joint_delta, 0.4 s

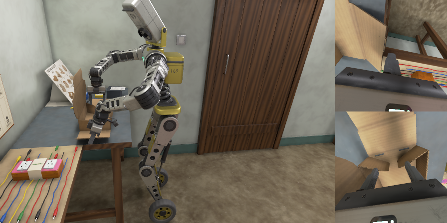R joints 76 30 -94 102 75 -81 -16, 409 -81 86, 2 1 -100, -100 -1 -2, 73. L joints 55 76 -88 118 45 -53 59, 398 326 38, 39 0 -92, -1 100 0, 0. Torso joints 449. Base. Camera 192 1317 657, -17 -89 -41, -99 16 5

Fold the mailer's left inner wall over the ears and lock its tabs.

R490499492489499505492501 L488489496487483509511500 B500500500
